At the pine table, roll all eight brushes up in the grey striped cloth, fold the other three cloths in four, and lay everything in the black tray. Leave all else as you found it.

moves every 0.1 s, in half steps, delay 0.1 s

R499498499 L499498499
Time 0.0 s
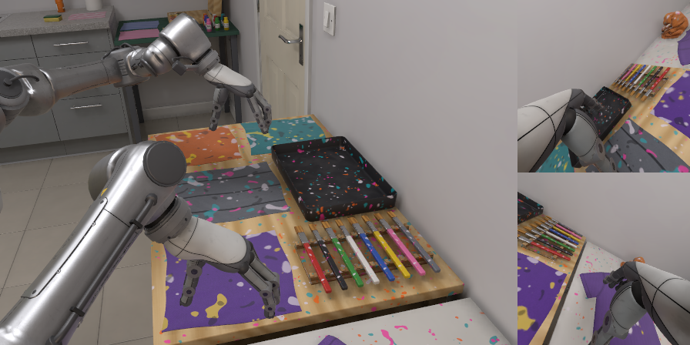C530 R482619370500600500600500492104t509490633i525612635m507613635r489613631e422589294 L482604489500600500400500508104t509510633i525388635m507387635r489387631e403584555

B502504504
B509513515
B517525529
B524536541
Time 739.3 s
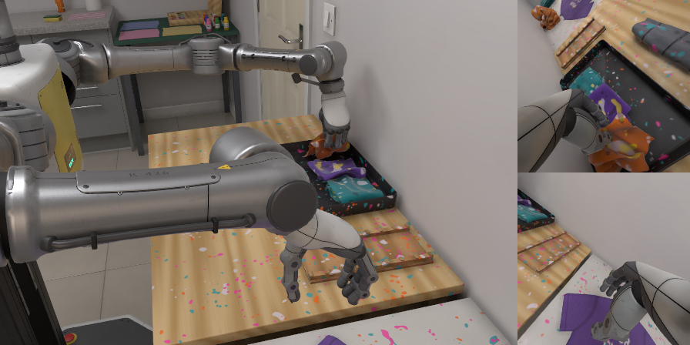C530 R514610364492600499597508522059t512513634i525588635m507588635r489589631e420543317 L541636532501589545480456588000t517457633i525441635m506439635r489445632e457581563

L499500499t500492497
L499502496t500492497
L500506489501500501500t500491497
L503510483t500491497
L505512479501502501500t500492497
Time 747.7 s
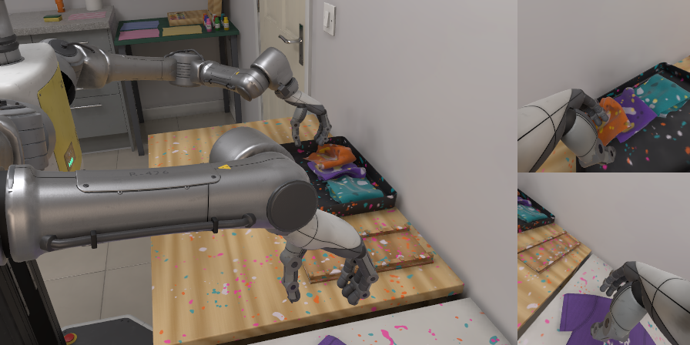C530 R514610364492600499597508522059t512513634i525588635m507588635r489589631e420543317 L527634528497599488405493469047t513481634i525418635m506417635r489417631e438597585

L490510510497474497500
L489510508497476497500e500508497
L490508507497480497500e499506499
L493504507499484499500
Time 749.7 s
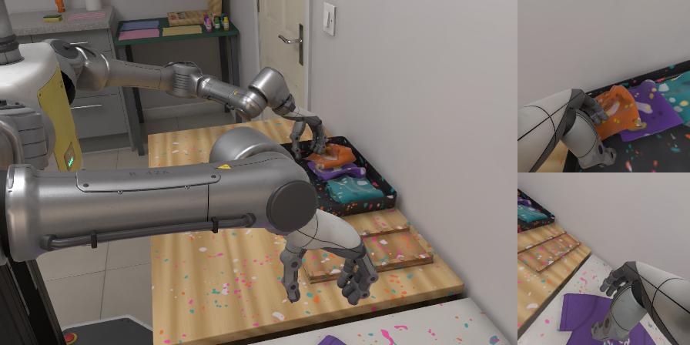C530 R514610364492600499597508522059t512513634i525588635m507588635r489589631e420543317 L528644533504599485415495447052t513483634i525415635m506415635r489414631e435605584

L511498509501510499500t499504500i500496500m500496500r500496500
L511498509500508497500t500501500i500499500m500499500r500499500
L511498509499508499500t499504500i500496500m500496500r500496500
L510500510500508500500t500501500i500499500m500499500r500499500
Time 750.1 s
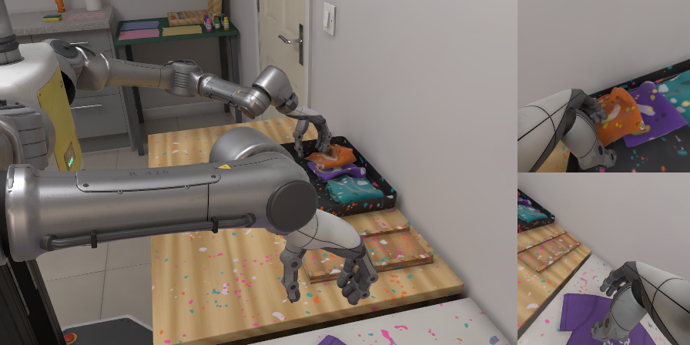C530 R514610364492600499597508522059t512513634i525588635m507588635r489589631e420543317 L531644535504599485411496454058t513486634i525412635m506412635r489411631e435604585

L511500509501508499500t499504500i500496500m500496500r500496500
L510500507500508497500t500501500i500499500m500499500r500499500
L510498507500510497500t499504500i500496500m500496500r500496500
L510500510500510497500t500501500i500499500m500499500r500499500
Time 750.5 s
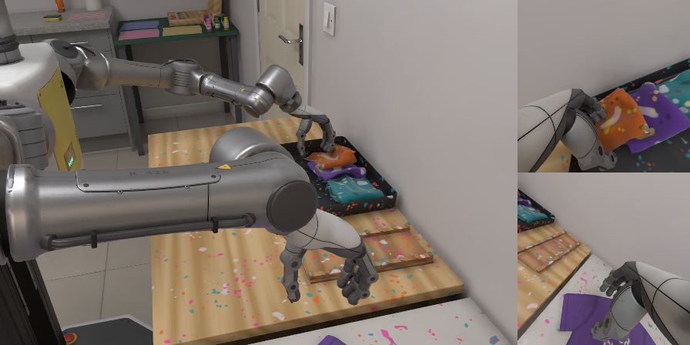C530 R514610364492600499597508522059t512513634i525588635m507588635r489589631e420543317 L533645536503599485409497459064t512489634i525409635m507409635r489408631e435603585

L510500510499510499500t499505500i500496500m500496500r500496500
L510500510499510499500t500502500i500499500m500499500r500499500
L511498509501508499500t499505500i500495500m500495500r500495500
L511498509501508499500
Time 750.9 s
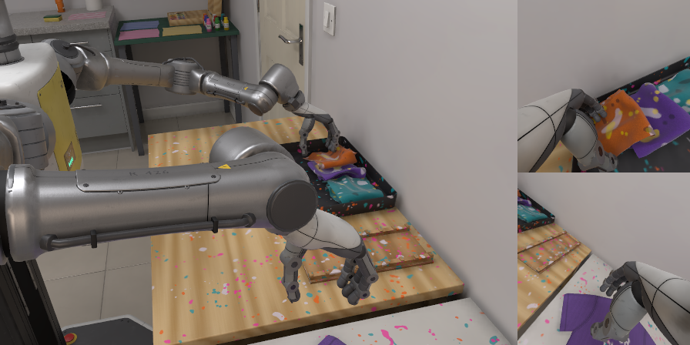C530 R514610364492600499597508522059t512513634i525588635m507588635r489589631e420543317 L536645539503599485406498467070t511493634i525406635m507406635r489405631e435602586

hold
hold
hold
L498502504499502499500t500501500i500499500m500499500r500499500
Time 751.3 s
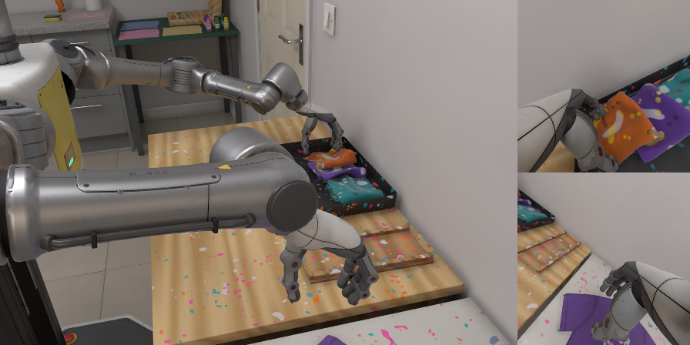C530 R514610364492600499597508522059t512513634i525588635m507588635r489589631e420543317 L538645539503599485405498469077t511495634i525403635m507402635r488402631e435602586

L501504504499504499500t500502500i500498500m500498500r500498500
L503504506500506500500
L503502506500506500500t500502500i500498500m500498500r500498500
L503502506500504500500
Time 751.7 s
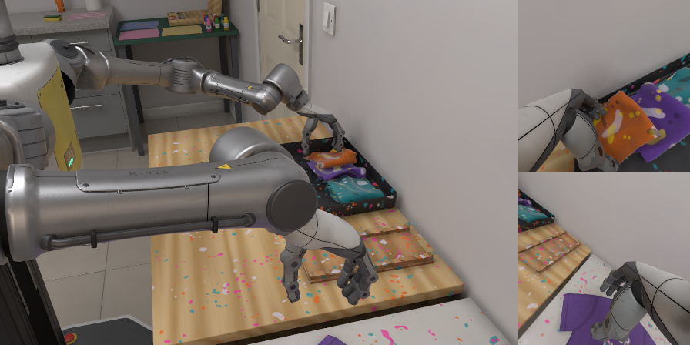C530 R514610364492600499597508522059t512513634i525588635m507588635r489589631e420543317 L538646540503599485404498472080t511497634i525401636m507401635r488400631e435602586

L503504506499504499500
hold
hold
L497496500500500500500
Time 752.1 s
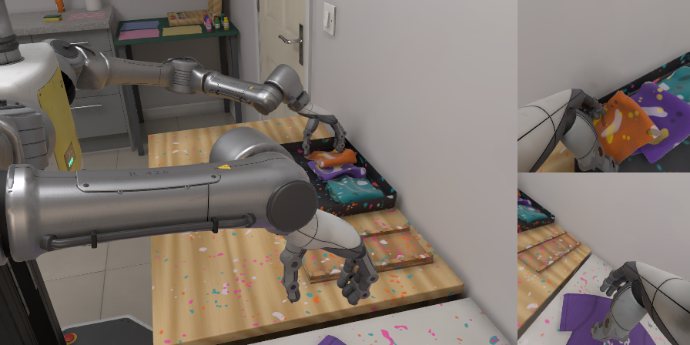C530 R514610364492600499597508522059t512513634i525588635m507588635r489589631e420543317 L539647541503599484403499475082t511498634i525400636m507400635r488399631e434602586

hold
hold
L499492501
L499484501500502500500t500501500i500499500m500499500r500499500e507482502
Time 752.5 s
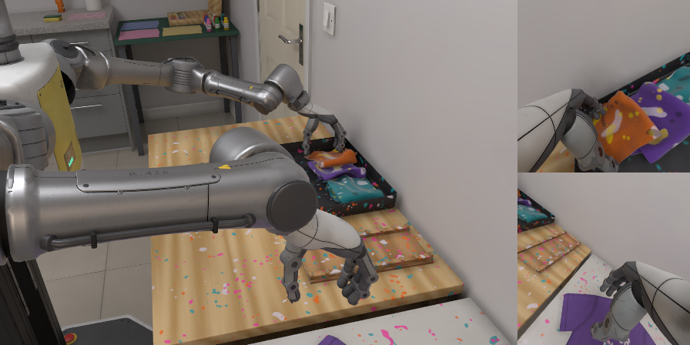C530 R514610364492600499597508522059t512513634i525588635m507588635r489589631e420543317 L539646540503599484403498475082t511498634i525400636m507400635r488399631e434602586

L500472503500504500500e506480503
L498466504500504500500t500501500i500499500m500499500r500499500e506480503
L499464501500504500500
L496464501
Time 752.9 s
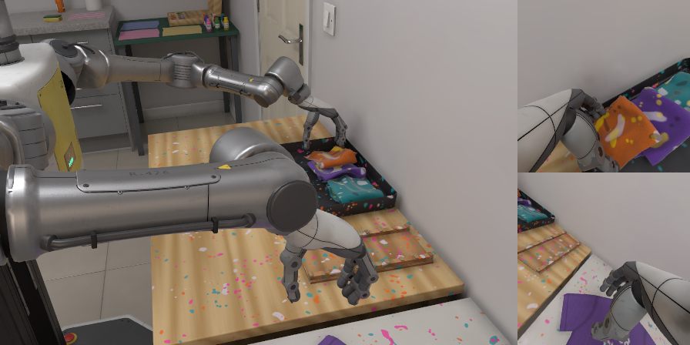C530 R514610364492600499597508522059t512513634i525588635m507588635r489589631e420543317 L539641541502599484403498477084t510499634i525399636m507399635r488398631e435598587

L489466497500502500500
L476468490
L461470482
L448472475
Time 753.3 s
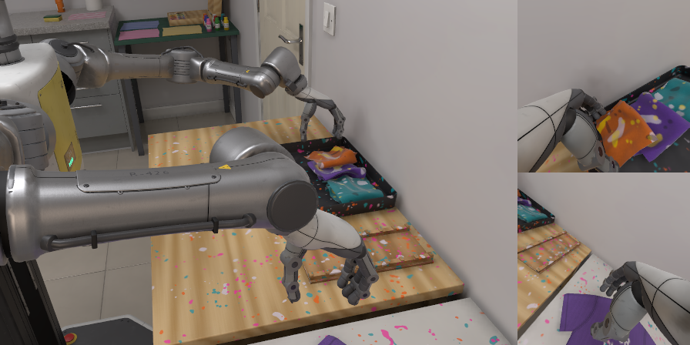C530 R514610364492600499597508522059t512513634i525588635m507588635r489589631e420543317 L536634539502599484402499478084t510499634i525399636m507399635r488398631e435595589

L443474472501500499500
L443476472
L454482478
L468488487
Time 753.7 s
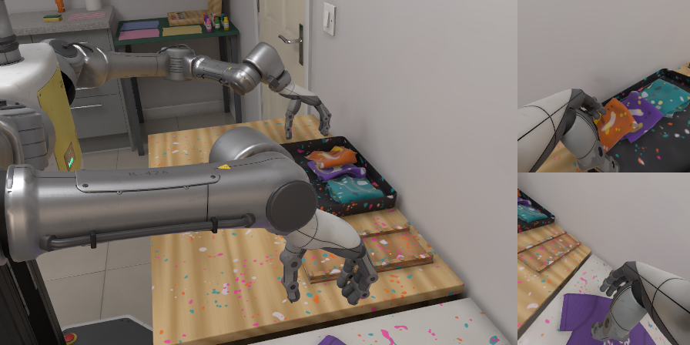C530 R514610364492600499597508522059t512513634i525588635m507588635r489589631e420543317 L525629533503599485402500478084t510499634i525399636m507399635r488398631e431594592

L483494494
L493498498
hold
hold
R494498508t500498500i500501500m500502500r500502500 L494498500
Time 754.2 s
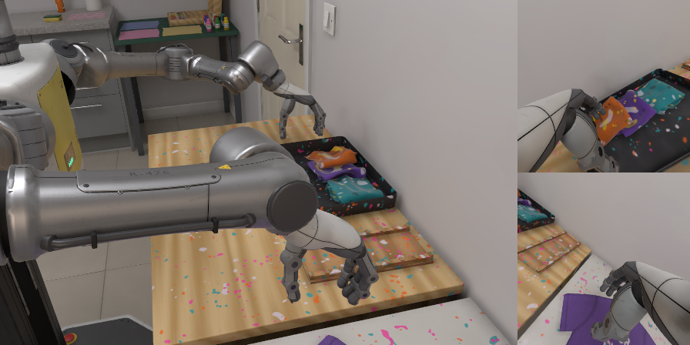C530 R514610364492600499597508522059t512513634i525588635m507588635r489589631e420543317 L522628532503599485402499478084t510499634i525399636m507399635r488398631e430594593

R494498517 L492498500t500501500i500499500m500499500r500499500
R491500531t500498500i500502500m500502500r500502500 L489498500e497498503
R489500544501500499500 L484498498499500499500e496496504
R485502559t500498500i500503500m500502500r500502500 L480498497
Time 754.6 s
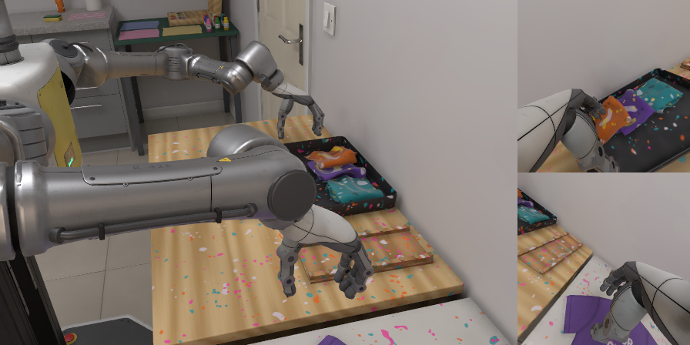C530 R513611370492600499597508522062t512512634i525590635m507590635r489591631e421542317 L520628531503599485402500478086t510500634i525398636m507398635r488397631e429594594

R483502569501500499500i500502500m500501500 L477500497
R480504580503500497500t500497500i500503500m500503500r500503500 L473498495
R478506587t500499500i500501500m500501500r500501500 L470498495
R475508596504500499500t500497500i500502500m500503500r500502500 L468498492
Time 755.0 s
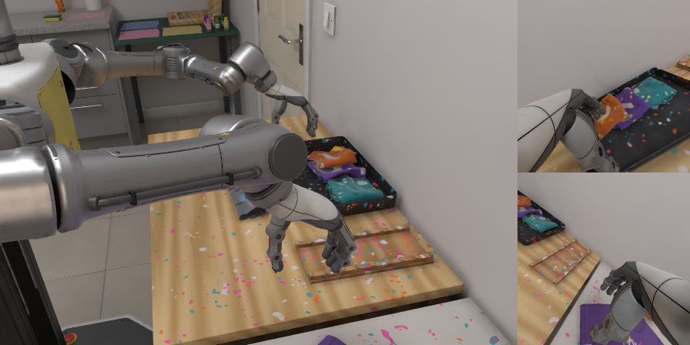C530 R510612384493600501597506522067t512510634i525593635m507592635r489593631e425542318 L516628530504599485402500478086t510500634i525398636m507398635r488397631e427594595

R474508603t500498500m500501500 L466500494i499499500m500499500r500499500
R474508606504500499500t500497500i500503500m500503500r500503500 L465500492500500500500
R472510610t500499500i500501500m500501500r500502500e581494541 L463498494i500499500
R472510610504500499500t500498500i500502500m500503500r500503500 L462498492
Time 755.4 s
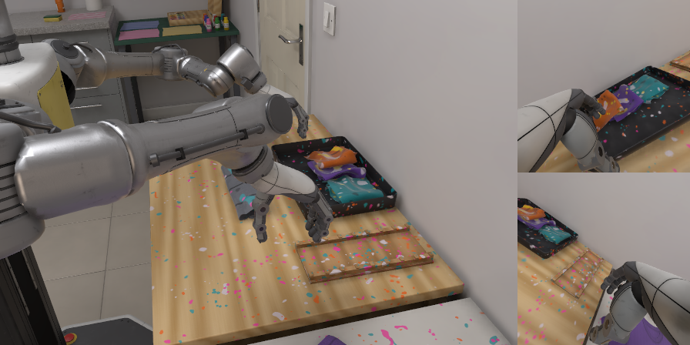C530 R504614405494600503597505522071t511507634i525595635m507595635r489595631e437543323 L509628528504599485402500478087t510500634i525397636m507397635r488397631e425595597

R472510613503500497500 L461500491500500500500t500501500
R472512610504500499500t500497500i500503500m500503500r500502500 L462500489
R475512607504500499500t500498500i500502500m500501500 L463498491
R475512601506500497500t500497500i500503500m500502500r500502500e584500582 L463498491500500500500
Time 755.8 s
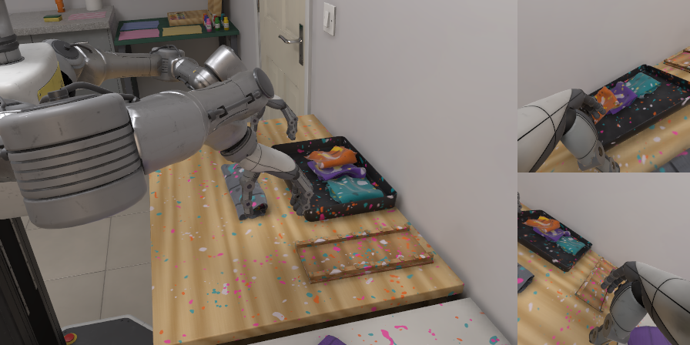C530 R499617428495600506598504522076t511505634i525597635m507597635r488598631e456542335 L502628526504599485403501478088t510501634i525397636m507397635r488397631e422596598

R475512596 L465500492m500499500r500499500
R477512589503498497500t500498500i500502500m500502500r500502500 L465500492e491500505
R478512582503498497500t500498500r500502500 L468498492501502499500e493498504
R481512570504500499500t500498500i500502500m500502500r500502500 L472498491e494502503
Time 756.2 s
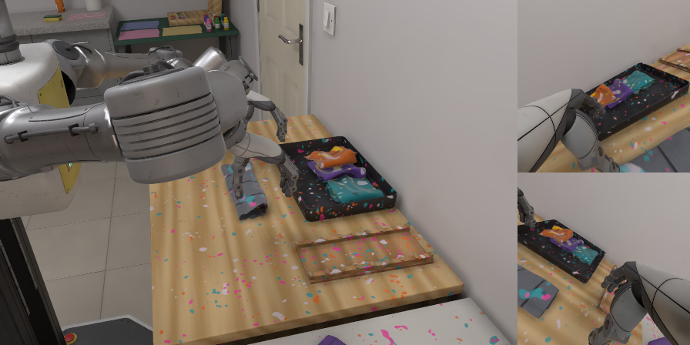C530 R494620448497600508597501522080t511503634i525599635m507599635r488600631e472542353 L495628524505599485403501478088t510501634i525397636m507397635r488396631e419596600

R485514559504500499500r500502500 L473498492499500499500i500499500e493500504
R486516552503500497500t500499500m500502500 L475500491e494504503
R488518545503500497500t500499500i500501500r500501500 L476504492
R489520544503500497500t500499500 L476508492
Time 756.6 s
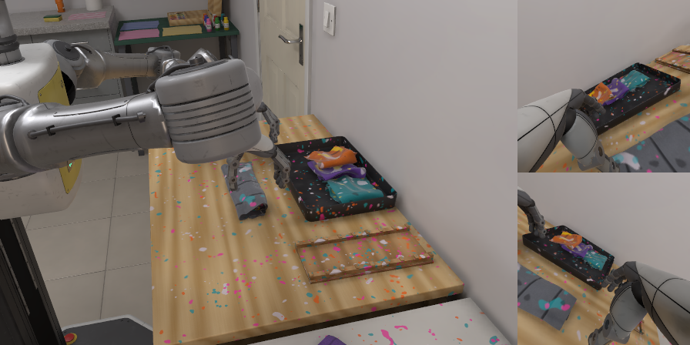C530 R491623461498599510598500522084t510501634i525601635m507601635r488602631e481545367 L490629522506599485402502478089t510501634i525396636m507396635r488396631e418597601

R489524544504500499500t500499500i500501500r500501500 L476512492501500499500t500501500
R488526542504500499500 L475516491
R488528539504500496500t500499500i500501500m499501500r500501500 L475518491
R489530538 L476518492500500497500
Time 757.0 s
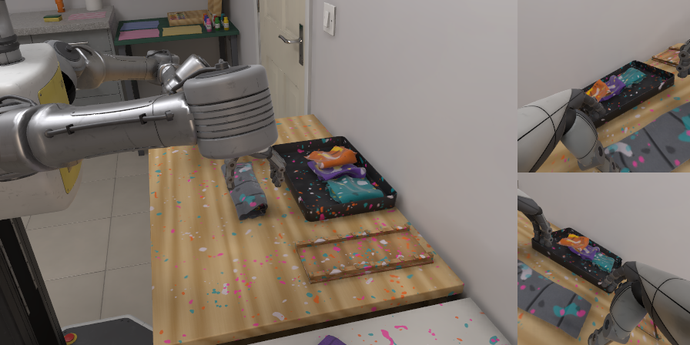C530 R489628470499599513598498522086t510500634i525602635m507602635r488602631e486549378 L485632521507599485403503478090t510502634i525396636m507396635r488396631e416600601

R489530535503500497500m500501500r500501500 L478518488500502497500e490534493
R491528534504500499500 L482518484501504499500e485598464
R491526528504500499500t500499500i500501500m500501500 L482518490501500499500m500499500r500499500e470656434
R494520522 L482520498e465642431
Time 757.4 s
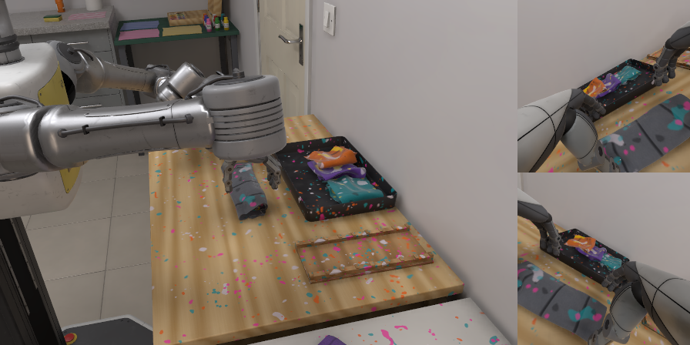C530 R487636479500599515597496522087t510499634i525603635m507603635r488603631e491557389 L480636519508599485402505479090t510502634i525396636m507396635r488396631e412619594

R494516517501500499500m500501500r500501500 L483518500e471596447
R495512513501500499500 L489510497e484556466
R496508507501500499500 L494506497e491530479
R497502503 Le496514490
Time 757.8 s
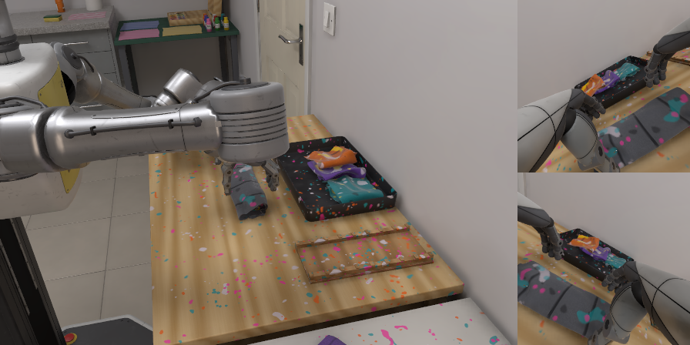C530 R486639482501599516597495522089t510498634i525603635m507603635r488604631e491559392 L478639519509599485402505478090t510502634i525396636m507396635r488395631e408632587

R497500500
hold
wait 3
R499498496 L499498496
hold
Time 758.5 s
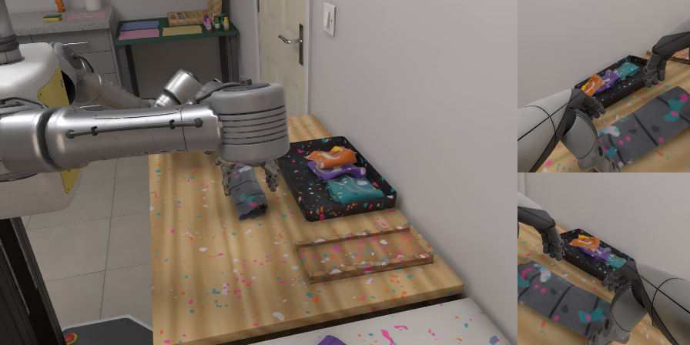C530 R486639482501599516597495522089t510498634i525603635m507603635r488604631e492560393 L478639519508599486402505478090t510502634i525396636m507396635r488395631e407634585

hold
R499500499
L499498499
hold
R499502499503500500500 L500502494497500500500
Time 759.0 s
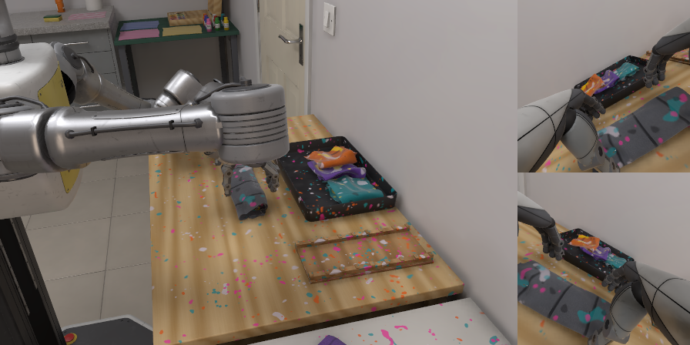C530 R486639482501599516597495522089t510498634i525603635m507603635r488604631e492560393 L478639518508599486402505478090t510502634i525396636m507396635r488395631e407634585

R499508499504500502500i500501500m500501500 L500508489494500500500
R499518499506500503500 L502516484494500500500
R500522500508500503500 L502522482492500500500
R500524500 L503522483492500500500
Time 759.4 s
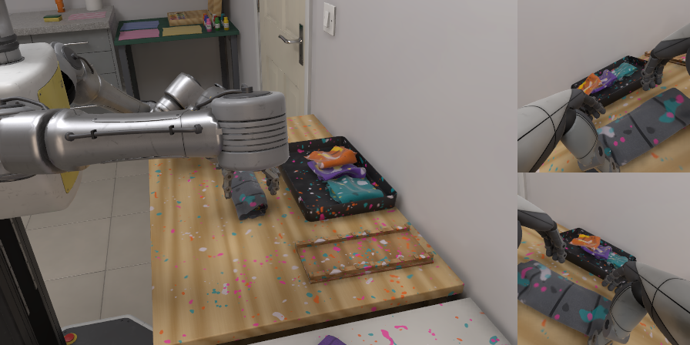C530 R486642482500598519597496522090t510498634i525604635m507604635r488604631e492562391 L479642516508598482402504478090t510502634i525396636m507396635r488395631e407636584

R499522499504500502500 L500522486494500500500
R497522500 L497524491
R497496503 L497498503500500500500
R497484503499500499500 L497496503
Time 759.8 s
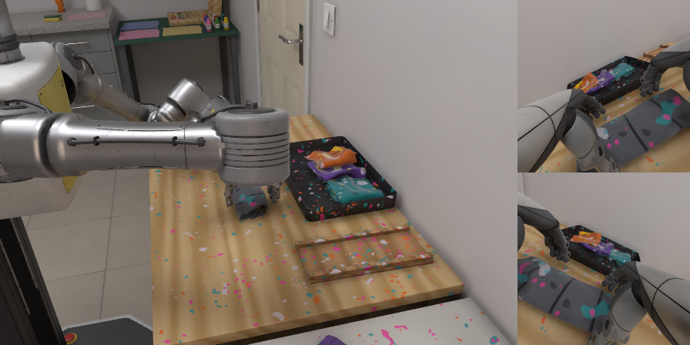C530 R487647482499597522598497522090t510498634i525604635m507604635r488604631e492567390 L480644514509598480402504478090t510502634i525396636m507396635r488395631e405638583

R497488503
hold
hold
L499500501
Le504488510
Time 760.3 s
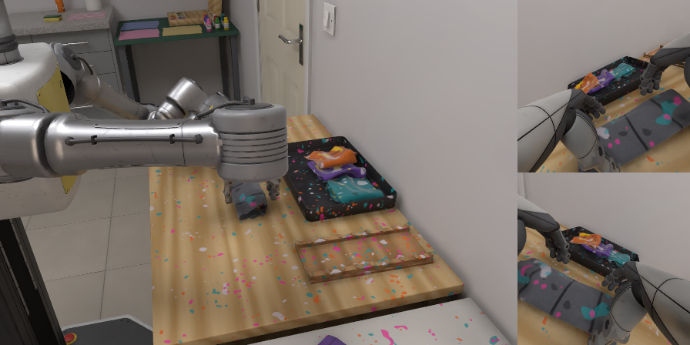C530 R486645482499598522598496522090t510498634i525604635m507604635r488604631e492565390 L480643514509598480403504478090t510502634i525396636m507396635r488395631e405638583

Le505478517
Le507474519
hold
hold
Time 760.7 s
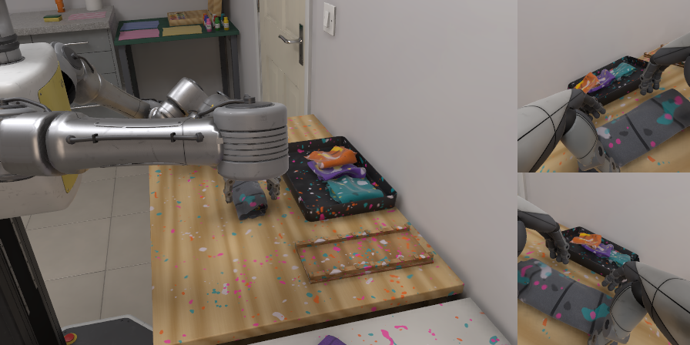C530 R487645482499598521598496522090t510498634i525604635m507604635r488604631e492565390 L480644515509598480403504478090t510502634i525396636m507396635r488395631e406635586

hold
hold
L499498499
Le511466523
Le522426549
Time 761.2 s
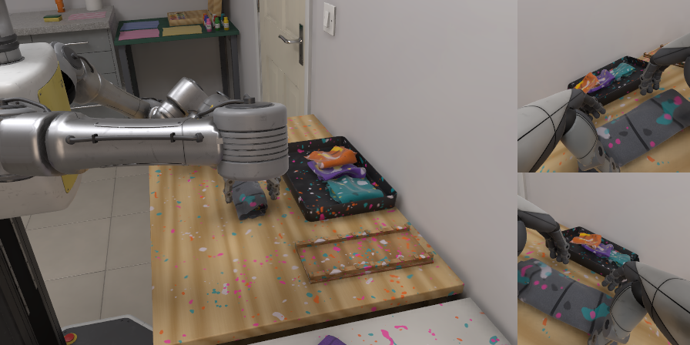C530 R487645482499598522598496522090t510498634i525604635m507604635r488604631e492565390 L480643514509597480402504478090t510502634i525396636m507396635r488395631e406634586

Le527402557
Le527396552
Le527394543
Le528396532
